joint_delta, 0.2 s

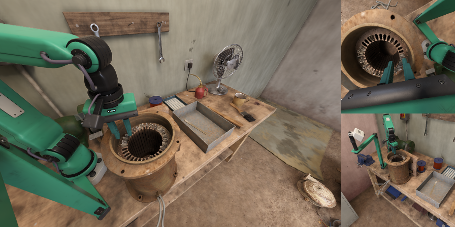R joints 57 -17 114 84 -112, 144 -222 320, -1 1 -100, -82 57 1, 24. Camera 48 -471 594, 61 44 -66, 59 -81 0

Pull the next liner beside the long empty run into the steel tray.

R511496544462489500
